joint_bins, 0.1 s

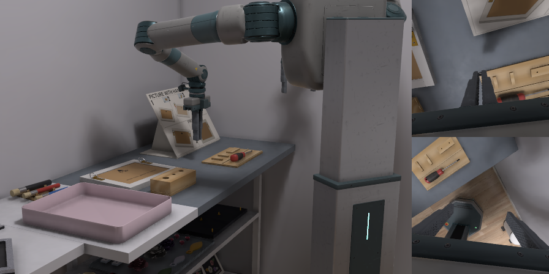R joints 127 27 -143 125 104 -46 77, 489 -181 296, 0 0 -100, 0 -100 0, 128. L joints 84 36 -112 94 -98 64 -86, 613 216 105, 0 -1 -100, 54 -84 1, 7. Torso joints 873. Base. Camera -1403 1070 580, 89 -40 -21, -40 -91 0

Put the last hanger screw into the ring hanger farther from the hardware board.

128 128 128 128 128 128 128 255 128 140 127 132 127 127 121 1 128 128 128 128
